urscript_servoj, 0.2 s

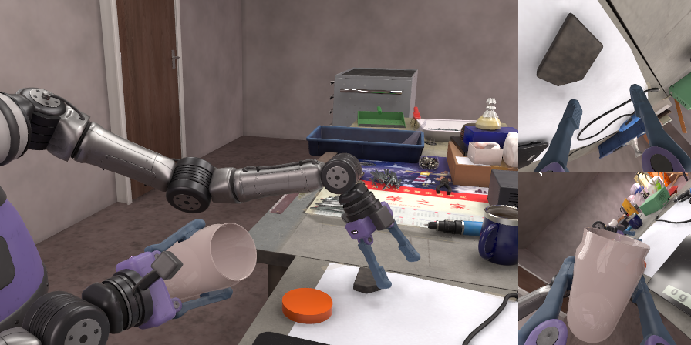R joints 56 29 -74 105 -124 5 -115, 495 88 930, 34 94 0, 47 -17 -86, 85. L joints 55 28 -24 54 39 -69 146, 735 409 805, 56 -4 -83, 48 83 28, 78. Torso joints 137. Camera 774 -462 1240, -33 90 -28, 94 34 0
servoj([0.9760, 0.5097, -1.2984, 1.8334, -2.1651, 0.0899, -2.0091]) # right
rq_move(38) # right
servoj([0.9658, 0.4923, -0.4161, 0.9429, 0.6745, -1.2052, 2.5482]) # left
rq_move(56) # left
set_torso([0.137])

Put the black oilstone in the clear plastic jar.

rq_move(62) # right
servoj([1.0125, 0.5130, -0.5062, 0.9160, 0.7295, -1.2463, 2.1312]) # left
